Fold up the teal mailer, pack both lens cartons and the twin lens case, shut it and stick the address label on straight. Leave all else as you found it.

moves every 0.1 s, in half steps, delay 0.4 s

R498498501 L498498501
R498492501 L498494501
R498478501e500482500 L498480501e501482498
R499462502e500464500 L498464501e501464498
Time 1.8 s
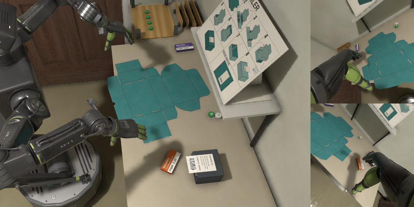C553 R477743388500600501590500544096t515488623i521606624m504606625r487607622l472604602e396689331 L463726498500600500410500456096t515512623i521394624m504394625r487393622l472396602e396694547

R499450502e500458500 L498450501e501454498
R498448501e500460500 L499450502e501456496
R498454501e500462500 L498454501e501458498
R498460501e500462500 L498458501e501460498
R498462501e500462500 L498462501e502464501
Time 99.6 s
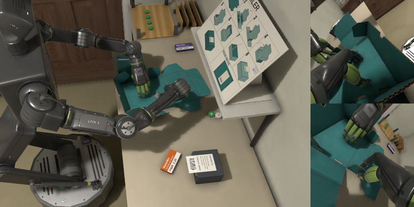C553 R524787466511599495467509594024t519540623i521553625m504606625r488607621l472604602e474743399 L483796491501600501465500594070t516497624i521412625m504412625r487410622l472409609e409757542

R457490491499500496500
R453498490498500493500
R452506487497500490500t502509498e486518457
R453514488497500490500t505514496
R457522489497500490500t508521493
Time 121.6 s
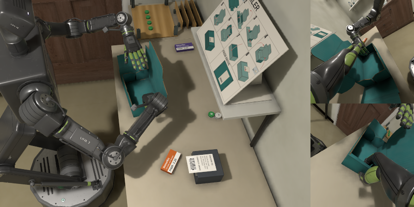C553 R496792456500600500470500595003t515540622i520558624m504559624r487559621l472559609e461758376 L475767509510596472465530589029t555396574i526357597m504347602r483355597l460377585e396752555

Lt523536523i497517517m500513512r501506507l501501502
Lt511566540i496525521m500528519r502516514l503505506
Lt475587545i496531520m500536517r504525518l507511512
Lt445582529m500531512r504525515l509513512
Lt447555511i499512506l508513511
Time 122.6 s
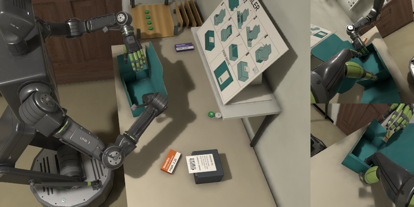C553 R496792456500600500470500595003t515540622i520558624m504559624r487559621l473559609e461758376 L475767510510595472465530589096t524506625i521394624m504390625r487386619l471393600e396752555

L485480578508504503500t498489500i500512500m500512500r500512500l501509504
L483484585509504503500t500490500i500512500m500512500r500513500l501509503
L479490590508502503500t500490500i500511500m500512500r500513500l501510502
L476500591506502502500t500490500i500510500m500512500r500512500l500512501
L475510589t500491500i500505500m500510500r500505500l500511500
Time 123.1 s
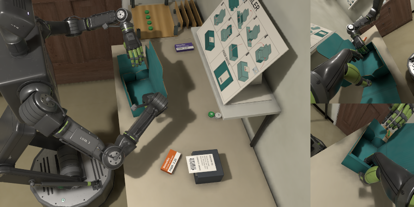C553 R496792456500600500470500595003t516540622i522558624m504559624r487559621l473559609e461758376 L474765518509596475466527590075t515498625i521410625m504406625r487405621l472404606e395748558

L474514586504500501500t500493500i500503500m500505500r500505500l500505500
L475514576t500498500m500503500r500504500l500504500
L481510561504500501500i500502500
L489504532t500495499i500504500m500503500
Lt500499500i499500500m500501500
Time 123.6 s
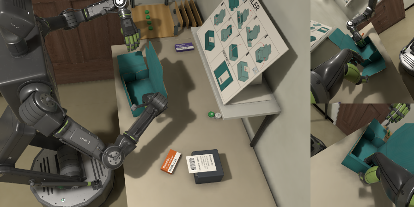C553 R496792456500600500470500595003t516540622i522558624m504559624r487559621l473559609e461758376 L467765546507598480467521592043t515483625i521425625m504424625r487421621l473421609e390743564

Lt500499500i500499500
L501498498
L500504500e497496503
L498530499
L499556497
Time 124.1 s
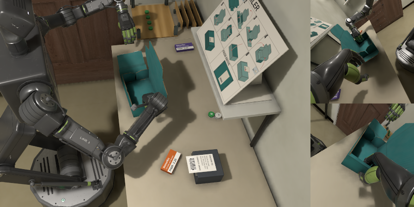C553 R496792456500600500470500595003t516540622i522558624m504559624r487559621l473559609e461758376 L464767554506598481466520592039t515480625i521426626m504426625r487425621l472423609e389741565

L502568488
L506560477
L512536453
L518510436
L522486425
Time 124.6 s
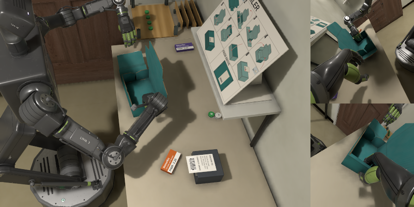C553 R496792456500600500470500595003t516540622i522558624m504559624r487559621l473559609e461759376 L464775554506598481466520592040t515480625i521426626m504426625r487425621l472423609e388744564

L524470426
L521468433498500499500
L519474439494500498500
L516480444491500497500m499499500
L514484448489500496500
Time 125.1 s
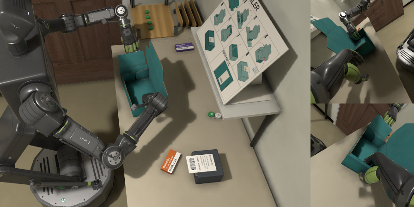C553 R496792456500600500470500595003t516540622i522558624m504559624r487559621l473559609e461759376 L469780539506598481467519592040t515480625i521426626m504426625r487425621l472423609e390749560

L515488452487500495500
L514492454487500495500e507510487
Rt503530484i498483492m501492496l501499500 L514496454487500495500
L511504457487500495500
L510512459487500495500
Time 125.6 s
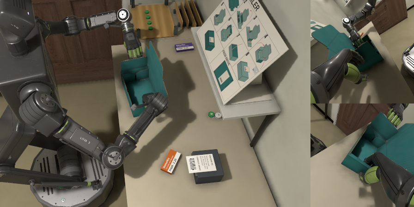C553 R496792456500600500470500595003t516540622i522558624m504559624r487559621l473559609e461759376 L474775523508596475467527591040t515481625i521426626m504426625r487425621l472423609e394752556

L511518463487500495500m501499500
L509524467491500497500
L507528473i500495501
L504528482506500502500i500495501
L501526490515500505500m500498501
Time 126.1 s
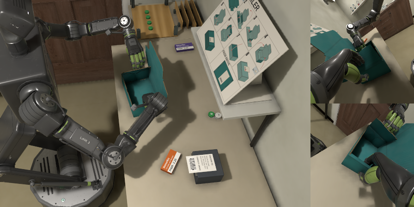C553 R496792456500600500470500595003t515540622i520558624m504558624r487559621l473559609e461758376 L478776512512592463469539586038t515481625i521429625m503426625r487425621l472423609e395757551

L500524494523500506500i500500499
L500522494527500507500
L502522494528500510500i500501500
L502520494530500511500i500501500
L499520497528500510500t500498499m499501500
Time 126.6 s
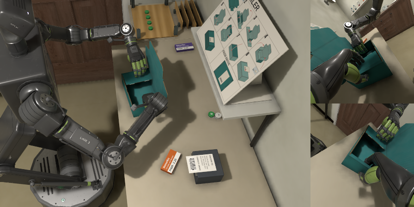C553 R496792456500600500470500595003t515540622i520558624m504558624r487559621l473559609e461758376 L479783507511594466468535588042t515482625i521424626m504425625r487425621l472423609e397758549

Ri500484493l499499500 L498518499525500509500m499502500
L499516502521500507500
L499512502515500505500t500501500m500502500
Lm500502500
hold
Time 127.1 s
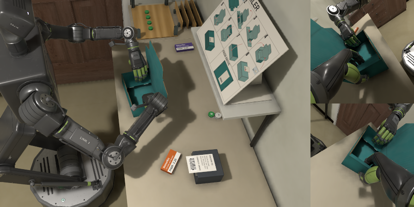C553 R496792456500600500470500595003t515540622i520558624m504559624r487559621l473559609e461758376 L479788507502600492466508594041t515480624i521425625m504423626r487425621l472423609e402755549

Lm500502500
Li500501501m501502500
Lt500496500i500499500r500505500l500505500
L499502504m500501499
L498502506r500505500l500505500
L497500508t500497500r500499500l500505500
L497500509t500497500l500505500
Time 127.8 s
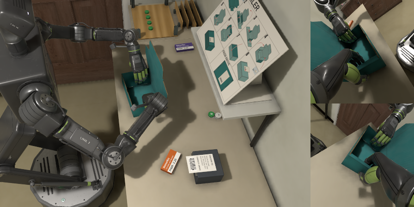C553 R496792456500600500470500595003t515540622i519558624m504559624r487559621l472559610e461758376 L479791507499600500466499594041t515481624i521425626m504425626r487425621l472423609e404754549

L497498509m501500500l500505500
L497498509t500497500l500505500
L497496508t500497500m501500500l500501500
L497496508t500497500m499500500
L498494506t500501500m499500500l501495500
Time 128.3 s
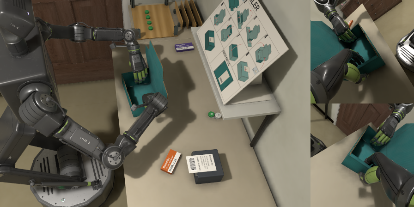C553 R496792456500600500470499595003t515540622i519558624m504559624r487559621l472559610e461758376 L479791509499600500466499594036t515475624i521424625m504424625r487425622l472432609e403754549

L498494506t501492498i500506500m500503500r500502499
L499494504t502479493i499512498m500507498r500504499
L499494504t504468486i499519495m500511497r500505499
Lt503474488i499517495m500509497r500504499l500501500
L498494499t503475489i500518495m501510498r501504499
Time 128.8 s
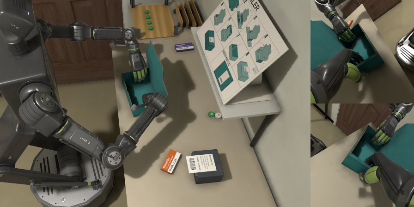C553 R496792456500600501470499595003t515540622i519558624m504559624r487559621l472559610e461758376 L478790510499600501466499594034t515473624i521424625m504423625r487425622l472430610e403753550

Lt503477489r501504499
Lt503476488i500518495m500510498l500502499
Lt503475488i499519495m500510497
hold
Lt503474487r500503500l499501500
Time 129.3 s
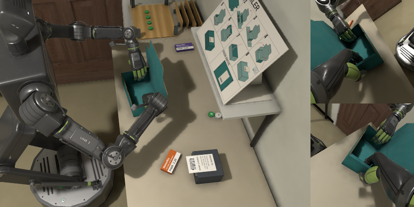C553 R496792456500600500470500595003t515540622i519558624m504559624r487559621l472559610e461758376 L478790511499600500466499594017t516461621i521430624m504429625r488429621l473428610e402753551

hold
Lt503474487m500508498r500503500l500501500
Li500516495l500502500
Lt503475487m500507498r500503500
L502498494500500500500t503476487m500506498
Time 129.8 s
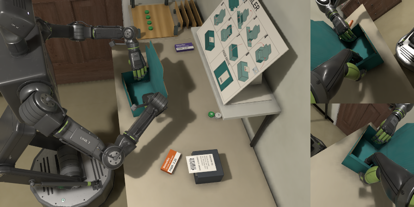C553 R496792456500600500470500595003t515540622i519558624m504559624r487559621l472559610e461758376 L478790511499600501466499594012t516460621i521433624m504432624r488431621l473431609e402753551

Li499513496m500506499r500502500l500501500
L501494492r500503500l500501500
L501492492t504476487
L500492494t504474487i500513496m501507498l500501500
Lr500503499l500501500
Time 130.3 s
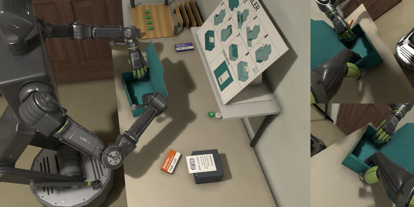C553 R496792456500600500470500595003t515540622i519558624m504559624r487559620l472559610e461758376 L478790512499600501466499594004t516456620i521438624m504436623r488435621l473433609e402753551

Li500514495
L500498494m500507497l500501500
hold
Ll500501500
L500498494
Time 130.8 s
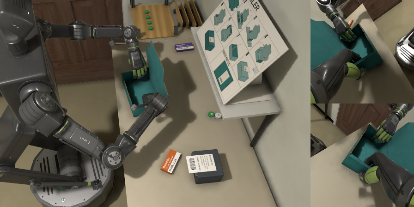C553 R496792456500600500470500595003t515540622i519558624m504559624r487559620l472559610e461758376 L478789512499600501466499594004t516456621i522438624m504437624r488436621l473434609e402753551

L500506494
Rt503530484m500493497r501498500l501500500 L500516494
L500520494
L500518494
L500524494
Rr500497499l500498499 L500530494
L500532494
L498534493
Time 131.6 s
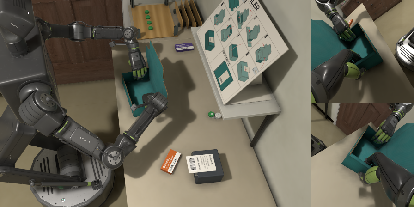C553 R496792456500600500470500595003t514540622i519558624m504559624r488559621l473559610e461758376 L478791512500600501466499594004t516457622i522439624m504437624r488436621l473435609e402753550

L498530493
hold
L498524493
hold
Rt503524489i501486495m500494498l500499500 L498522493t503478489i499511496m500505499l500501500
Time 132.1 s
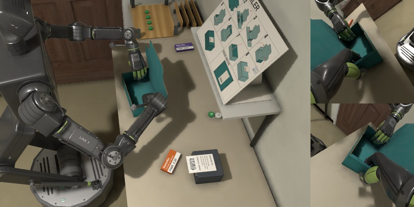C553 R496792456500600500470500595003t514540622i519558624m504559624r488559621l472559609e461758376 L478793512500600500466500594004t516457622i522439624m504438623r488437620l473435609e402754550

R500504500t501510496i501495498m500498499r500499500 L499510496t501491497i499504499m500502500r500501500
R499496502t500499500i500501500m500501500r500501500l500501500 L498496499t500501500i500499500m500499500r500499500l500499500
R499494502t500497500i499503500m500503500r500503500l500503500 L498494499t500503500i500497500m500497500r500497500l500496500
Rt500496500i499505500m500505500r500505500 Lt500504500i501495500m500495500r500495500l500494500
R496484501t500481501i499518501m500516501r500513500l500514500 L497484497t500521501i500484501m500485501r500488501l500487500
R496470501t501465500i500529501m500524501r500526500l498525501 L497470497t499525501m500488501r500490501
R497454501t501460501i501536501m500530502r500528502l498532497 L499454496t499518502i499492501m500493501
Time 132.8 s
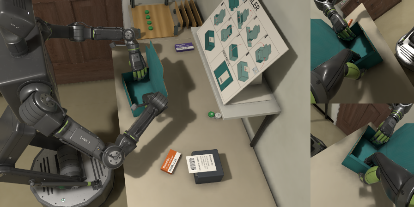C553 R496792456499600500470500595008t514537623i520560624m504560624r488560621l472560609e462758377 L478792512499600501466499594008t516460622i522437624m504436624r488435621l473434609e402754550

R497446503t500472500i502521500r500527500l500524495 L501444496
R497434503t500487500i502511499m501516499l502512495 L501432496r500499500
R499426502500502500500m501508499l501507497 L498424499
R501444490500514500500l500506497 L489434524496488499500
R505474474500528500500i500501500r500501500 L479452554493476495500
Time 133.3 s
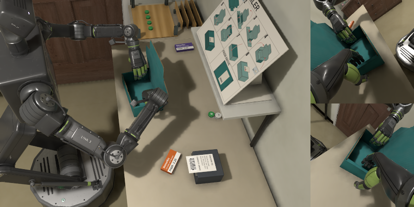C553 R496783457500600500470500595083t515496624i520598626m503592626r488593623l471592608e464756377 L478783511499600501466499594045t515483624i521423625m504424625r488424622l473421609e404751551

R506488466500536500500 L473460571492470493500
R506488466500538500500 L470460572490468492500
R508488467500538500500 L472460573490468492500
R508490467500536500500 L472462573491470495500e437478535
R508490467500536500500 L474462574491470495500
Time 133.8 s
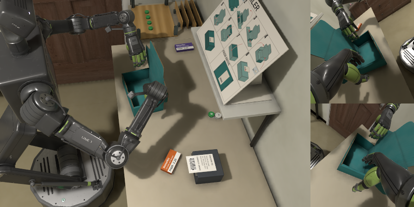C553 R497771452500600500487500599092t515493624i521600625m504600625r487601622l473597606e465753372 L475768520503600497452504588044t515483625i521424625m504424625r488424622l473421609e397746559

R506490464500538500500 L473462571491468495500
R506490464500538500500 L475464565492470493500
R508488465501536498500 L477468558494476494500
R508490465498536499500 L485480535497486497500
R508490465498538499500 L494492511498494499500
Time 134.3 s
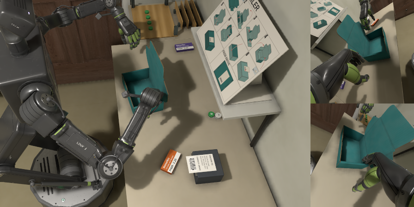C553 R499769443499600500523500597092t515493624i521600625m504600625r487601622l473597606e460753362 L468757540511599490429515569044t515483625i521424625m504424625r488424622l473421609e379741567

R507492462500538500500
R507492462500536500500
R507494462500536500500
R507494462500536500500
R508494460498536499500
